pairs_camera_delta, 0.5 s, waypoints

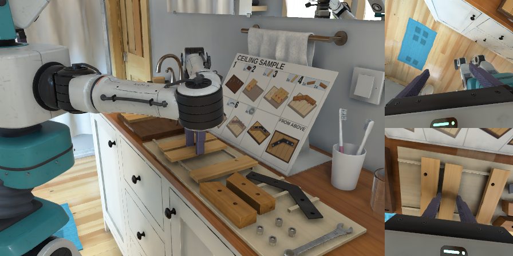R 8 55 975, 1 93 36, 49 31 -81, 49. L -646 -216 1184, 2 93 36, 90 14 -40, 128. Base. Camera 439, -1 -93 -36

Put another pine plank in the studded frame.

R: position x=-17 y=-67 z=+5 grip=-10 | base forward=+0 left=+0 turn_left=+0.0
